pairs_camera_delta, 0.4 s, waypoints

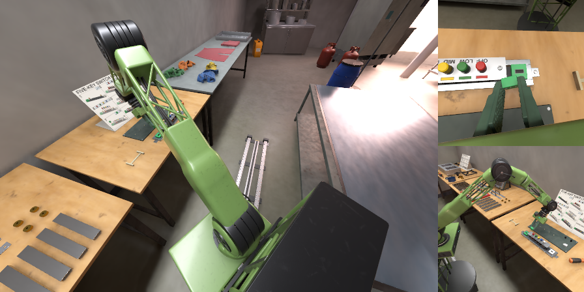R -418 -132 950, 54 77 35, -18 51 -84, 23. Base. Camera 676, 0 -68 -74

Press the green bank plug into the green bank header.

position x=+23 y=+45 z=-4 rotation rx=+14.3 ry=+11.4 rz=-1.7 grip=-8 | base forward=+0 left=+0 turn_left=+0.0
